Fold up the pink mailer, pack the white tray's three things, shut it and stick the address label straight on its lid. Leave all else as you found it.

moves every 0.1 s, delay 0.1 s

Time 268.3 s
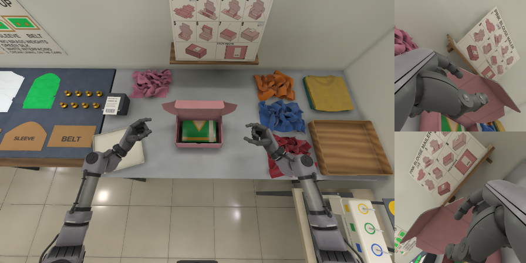C569 R555662310402500521521499598025t515519624i523574626m505543574r489540566l473537559e601640198 L448662312598500518518500402029t564449613i527382617m505428621r489452601l473461579e402643200 E500569

Lt487460471r492420484l485429500
Lt487482488i501493493
Lt492495497m500495495r499488489l498489492
Ri500501500 Lt496497498m500498498l499494495
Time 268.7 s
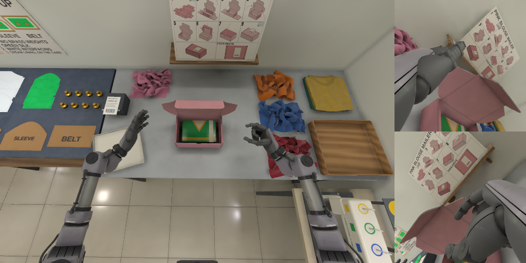C569 R555662310402500521521499598025t515519624i523574626m505543574r489540566l473537559e601640198 L448662312598500518518500402031t559399576i530357598m505348603r480357599l457384591e402643200 E500569

Rt515506500i501511500m500500506r500500501 Ll499495495
Rt541527492i503532496m500510532r500499516l500500506
Rt552548477i506554483m500553551r499525547l499509530
Rt536563461i505551477m500597529r494577547l491546544
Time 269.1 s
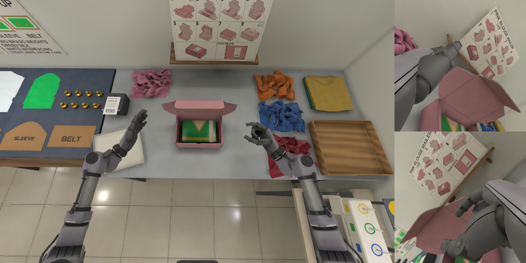C569 R555662310402500521521499598023t544533622i525596624m505546595r489538576l473537563e601640198 L448662312598500518518500402029t556396574i530357597m505346602r480355598l456378586e402643200 E500569

Rt503561457i504535477m500598494r492598518l485575525
Rt486540472i502515487r492580483l485570499
Rt487517488i501507492
Rt491506497m500505495r499512489
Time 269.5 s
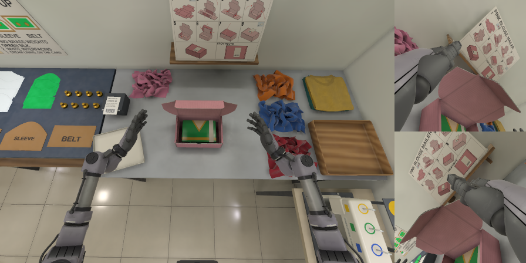C569 R555662310402500521521499598031t562600577i530641600m505651605r481638604l458611595e601640198 L448662312598500518518500402029t555396574i530357597m505346602r480355598l456378585e402643200 E500569

R498501501500501500500t496503498l498507493 L502501501
R489505510500504500500 L511505510500496500500
R480508520500508500500 L522508519500492500500
R475510526500510500500t501500500 L527510524500490500500
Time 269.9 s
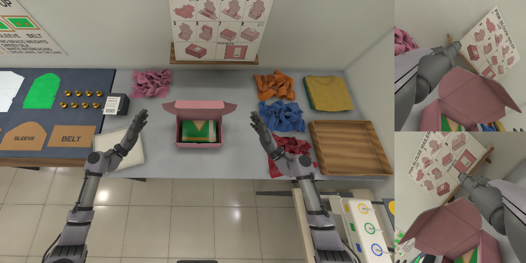C569 R552663313403500524524499597029t556604574i530643597m505653602r480645598l456621586e593645200 L451663315598500522522500402029t555396574i530357597m505346602r480355598l456378585e410646202 E500569

R473510527500510500500t501500500l500501499 L528511526500489500500
R474511526500510500500t499500500 L527511526500489500500
R475510525500510500500 L526510524500490500500
R480507516 L521506515500494500500
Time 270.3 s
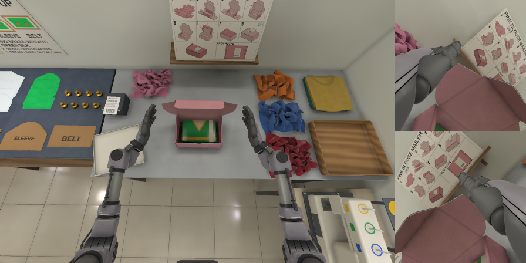C569 R541668325408500538538499592029t556604574i530643597m505653602r480645598l456622585e574652205 L463668326593499536536500407029t555396574i530357597m505346602r480355598l456378585e430652207 E500569

R484502506500503499500 L515503506
R488501500 L512501500
R488501499 L512500498
R491500497 L510500496
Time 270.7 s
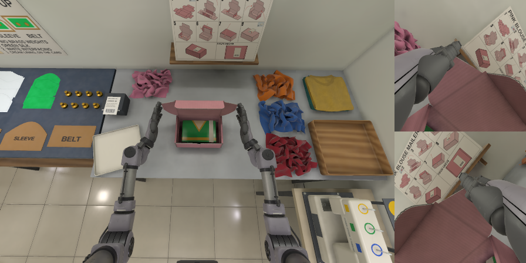C569 R534669328409500542542499591029t555604574i530643597m505653602r480645598l456622585e566653206 L469669329592499539539500408029t555396574i530357597m505346602r480355598l456378585e437653208 E500569

R494499493i500499501r500500499 L506500492i500499499
R494500489i500499502r500499500 L505500489i500500499r500501500
R493500487i500497504r500498502 L505500488r500501501
R493500487r500499502 L507500487i500502502r500503503
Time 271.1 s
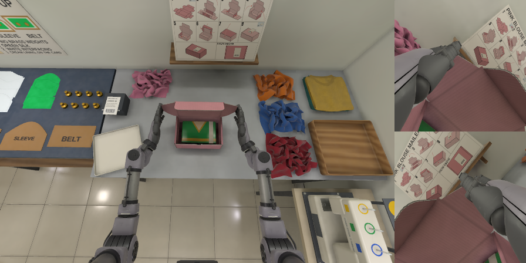C569 R532669325410501543543499590031t555604574i531646593m505654601r480647594l456622585e563653201 L472669326591500540540500409031t555396574i531354593m505346601r480353594l456378585e439653203 E500569

R493500486500498501500i500497504r500497505 L508500486i500503504m500501501r500502503
R492499487500497501500r500497504 L508500487500503500500m500502502r500503504
R492499489500495500500i499494507r501495506 L508500489500504500500i499504504
R491499491i499495507m500497503r501494507 L508500490500505500500r501505506
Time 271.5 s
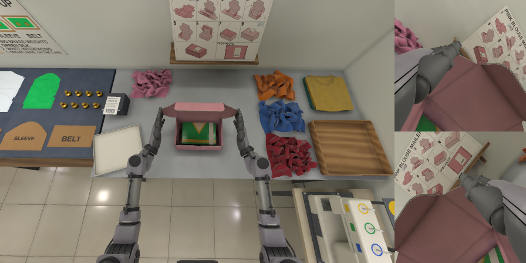C569 R530669319410501544544499590032t555604574i531647592m505655600r480648594l456622585e562653196 L473669320591500541541501409031t555396574i531353593m505346601r480353594l456378585e441653198 E500569

R492500491500495501500i499495507m500498502r501493507 L508500491499505500500i499505504m500501502
R493500491500495501500i499496505r500499501 L506500491499505500500m500499500r500503504
R494499492500495501500i500499501m500501499r500500498 L507500491500505499500r500502502
R493499492500496500500i500502497r500502496 L506500492500504499500i500504502
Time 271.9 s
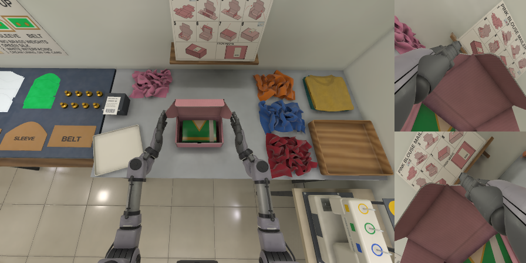C569 R528669315408500539539499592028t555604574i530641601m505653603r480641602l456622585e562653194 L476669316593501537537500407029t555396574i530358597m505346602r480356599l456378585e441653196 E500569

R493500492500496500500r500502496 L506500492500504500500m500499498
R493500490500494500500r500502495 L506500490500506500500i500501501
R494500489500491500500 L506501489500509500500i500501501r500500499
R494499490501490500500r500501496 L506500490500510500500i500499500m500499499
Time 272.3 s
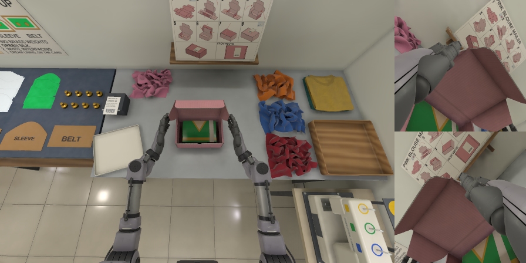C569 R525669311406501533533500594029t555604574i530643597m505653602r480644598l456622585e563652193 L478669312595500530530500405027t555396574i530359597m505347603r480357599l456378585e440653194 E500569

R494499493501490500500r500501497 L506498492500510500500i500501502
R493497495500491500500r500500499 L507497494500509500500i500500501m500499498r500502502
R493496496500492500500r500501501 L507496496500508500500i500501502m500499498r500501502
R496497497500495500500m500498503r500502500
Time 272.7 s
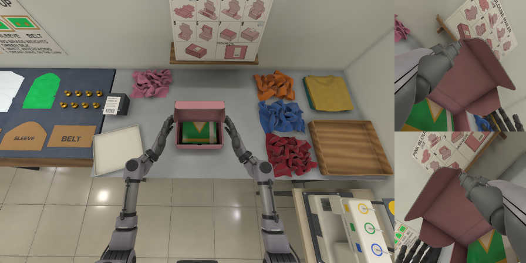C569 R522668308402500520520500598031t555604574i530644596m505655600r480645595l456622585e565652194 L481668308598500518518500402028t555396574i530359598m505346602r480357599l456378585e438653196 E500569

Rr500500502 L502498499500502500500i500500501m500500499r500498499
Rm500496504 Li500498499m500500499r500498498
Rm500498502 Li500498498m500500498
R501500500m500498503r500499501 L499500500m500500498
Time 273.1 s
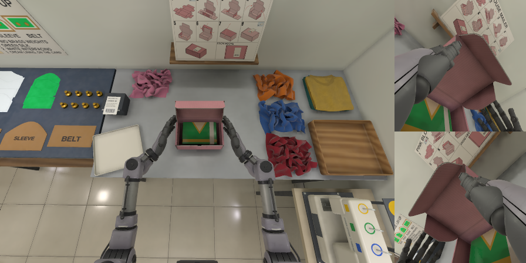C569 R521668307402500518518500598030t555604574i530643597m505655600r480645597l456622585e565652194 L482668308599500515515500401029t555396574i530358598m505347602r480356598l456378585e438653196 E500569

R512500495500498500500m500496504 L488500496500502500500m500499497
R525500490500497500500m500496505 L474500490m500498496
R532500486500497500500m500498502 L467500487501503500500m500497494
R534500486500497500500m500498502 L465500487501503500500m500497493
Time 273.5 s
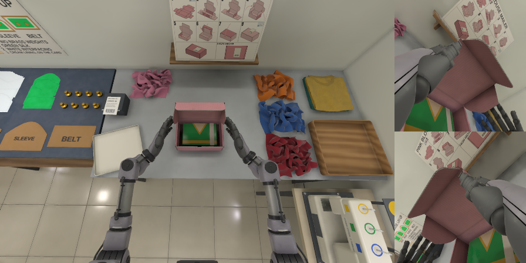C569 R528668304401501516516500599029t555604574i530643597m505653603r480644598l456622585e577650192 L475668305599500514514500401029t555396574i530357597m505347603r480355598l456378585e426651194 E500569

R534500490 L465500491500503500500m500497495
R533500496500498501500m500500499 L468501497500503499500m500499499
R531500509500496501500m500502498 L470500509500503499500m500502503
R529498522501495500500 L472499522500504500500
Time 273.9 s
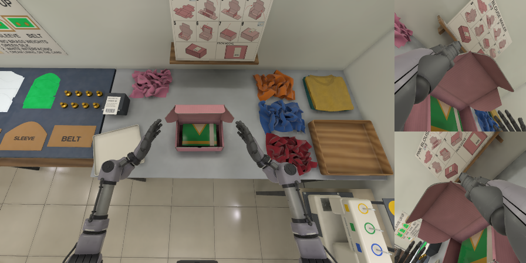C569 R543668301401500512512500599028t555604574i530643597m505651604r480644598l456622585e594644195 L460668302600500509509500400031t555396574i530357597m505343598r480355598l456378585e410646197 E500569

R526498532501495500500 L474498533500505500500m500501501
R526498536500495500500 L475498538500505500500m500498498
R526498538499496500500 L475498539500505500500
R525498537500496500500 L476498537500504500500
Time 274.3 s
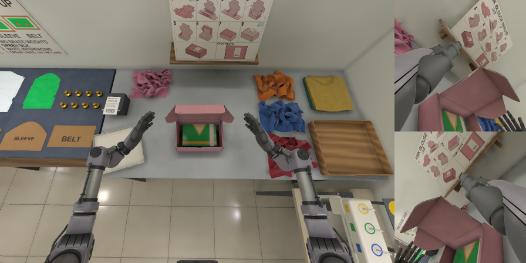C569 R554667314400500505505499600029t555604574i530643597m505653602r480644597l456622585e597642213 L449667316600500502502500400029t555396574i530357597m505347602r480355598l456378585e406644216 E500569

R515499524500497500500 L484498524m500499498
R505499508 L495500508500501501500
R501502498 L499502498m500501500
L500501499m500501501
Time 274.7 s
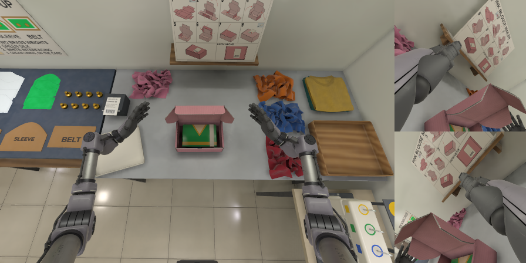C569 R560667322400500501501500600029t555604574i530643597m505653602r480645597l456622585e597641221 L444667324600500499499500400029t555396574i530357597m505345600r480355598l456378585e406642224 E500569

hold
hold
hold
hold
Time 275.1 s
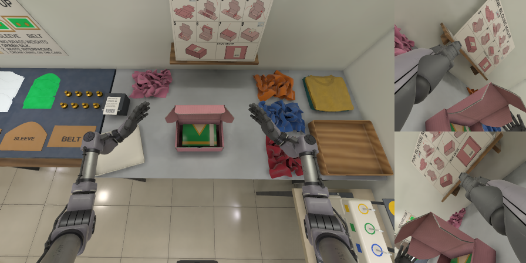C569 R560667322400500501501500600029t555604574i530643597m505653602r480645597l456622585e597641221 L444667324600500499499500400029t555396574i530357597m505346602r480355598l456378585e406642224 E500569

L500501500
hold
hold
hold
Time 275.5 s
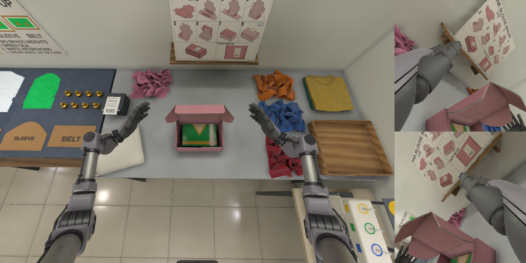C569 R560667322400500501501500600029t555604574i530643597m505653602r480645597l456622585e597641221 L444667324600500499499500400029t555396574i530357597m505346602r480355598l456378585e406642224 E500569

Lt502501501i500501502
Lt517516510i499508510m500506506r500502502
Lt522544527i497521519m500516514r501510510l501503503
Lt504572543i497530522m500527518r502520516l501505506
Lt463589542i497528517m500537517r503526518l503512512
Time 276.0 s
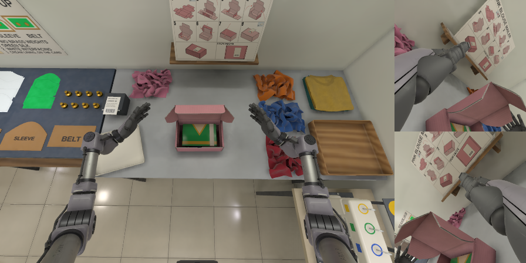C569 R560667322400500501501500600029t555604574i530643597m505653602r480645597l456622585e597641221 L444667324600500499499500400042t576422591i528372612m505357612r481361604l456379587e406642224 E500569

Lt440576523i498516507m500527510r503528514l504516514
Lt455545507m500517505r502518508l503511510
Lt480522497m500508501r501510504l501505504
Lt491508498l501504503
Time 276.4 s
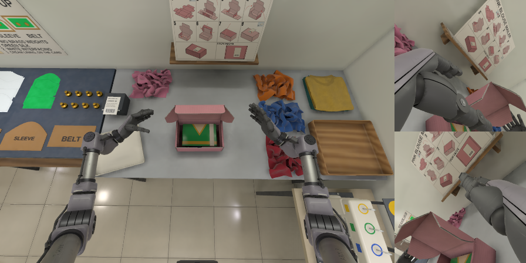C569 R560667322400500501501500600029t555604574i530643597m505653602r480645597l456622585e597641221 L444667324600500499499500400096t522507625i526398626m505390625r484392621l459394601e406642224 E500569

Rt502499501i500499502
Rt517484510i499492510m500495505r500499502
Rt522456528i498480519m500483514r501490510l501497504
Rt504428543i497471522m500468520r502484514l502493508
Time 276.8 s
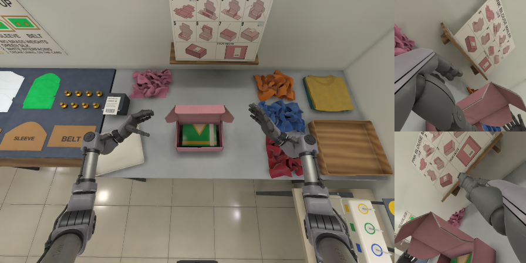C569 R560667322400500501501500600033t565596579i530639603m505650605r480644598l456622585e597641221 L444667324600500499499500400096t516512623i525399626m505394625r484394622l460398603e406642224 E500569

Rt463411542i497472518m500466515r503469520l503486514
Rt440423523i498481510m500472509r502476513l503486513
Rt452455506m500484503r502480509
Rt476479497l501494504
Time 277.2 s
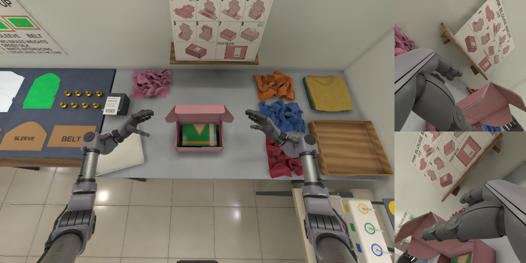C569 R560667322400500501501500600094t531500626i526607624m505611624r483613619l459607600e597641221 L444667324600500499499500400096t516512623i525399626m505394625r484394622l460398603e406642224 E500569

Rt491492497l501496503
R499500501500500499500t496503500i500498500m500496500r500495500l501495503 L501500501t499493501i500501500m500503500r500503500l501502501
R497500504500500498500t498509501i499495501m500493500r501492500l501494504 L503500503500500502500t499489501i500504500m500507500r501507500l501505503
R496500507500500497500t499512501i499492500m500490500r501490500l502493504 L505500506500500503500t500487501i499506499m500510500r501509500l502507504
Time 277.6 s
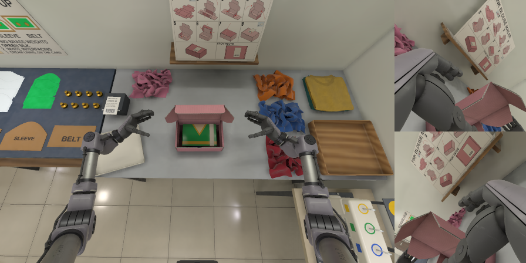C569 R560667322400501501501500600096t515491624i526602626m505605625r484605622l461601604e596641222 L444667324600500499499500400095t515508624i525402627m505395625r484396622l461399604e406642224 E500569

R495500508500499497500t500512500i499493499m500489500r501490500l502493503 L505500507500500503500t500489500i500505498m500511500r501510500l501507503
R496501508500499497500t500511500i500494498m500489500r501490500l502492503 L505501507500500503500t500489500i500503498m500511500r501510500l501507503
R496501507500500497500t500511500i499494499m500489500r501490500l502491503 L505501506500500503500t500489500i500504499m500511500r501511500l501506502
R495500507500500496500t500511500i499492500m500489500r501489500l502493501 L506500506500500504500t500489500i499507500m500511500r501511500l501506501
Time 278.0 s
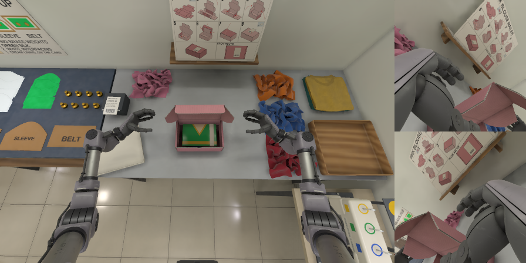C569 R558667326400505500500499600070t515506624i525592625m505591625r485592622l463588609e594642225 L446668327600505499499500400070t515493624i525408625m505409625r485408622l463409609e408643226 E500569

R495500507500499496500t500507500i499490500m500489500r501489500l501493500 L505500506500500504500t500489500i499510500m500511500r501511500l502508501
R496500507500499497500t500504500i499490500m500489500r501489500l501494499 L505500507500500503500t500496500i499511500m500511500r501511500l502508499
R496501507500499497500t500503500i499490500m500495500r500495500 L505501507500501503500t500498500i499511500m500505500r500505500l501505498
R495501507500500497500t500503500i500495500m500495500r500495500l501496499 L506501506500501503500t500498500i500505500m500505500r500505500
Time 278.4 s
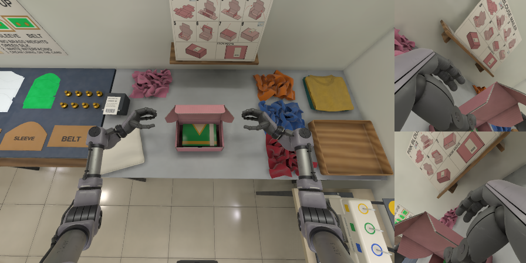C569 R556668328401510499499499600049t515515624i524580625m505577625r486578622l466578610e592642227 L448668330599510498498500400046t515483624i523420625m505423625r486422622l465422611e411643229 E500569

R495501508500500497500t500503500i500495500m500497500r500497500l500499499 L505500506500500503500i500505500l500499499
R495500507500499497500t500503500r500497500l500498500 L505500507500500504500t500501500i500501500m500501500l500502500
R496500507500499496500i500498500m500499500l500499500 L505500507500500504500t500496500i500504500m500501500l501503500
R496500507500500496500t499500500 L506500507500500503500t500499500i500501500l500502500
